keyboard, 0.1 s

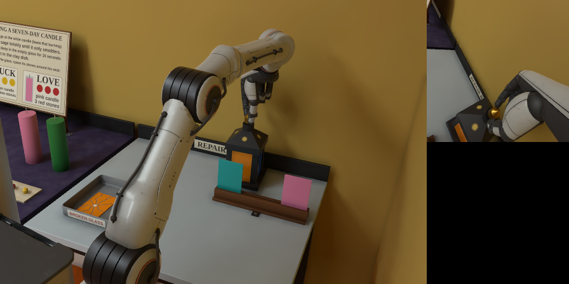R 140 565 1312, 0 100 -1, -17 1 99, 17, tips 21 39 177, 22 94 178, 9 61 105, -14 57 94, -30 56 84. Base. Camera 1667, 2 45 89, 100 -4 0

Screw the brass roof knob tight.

> q6 x1
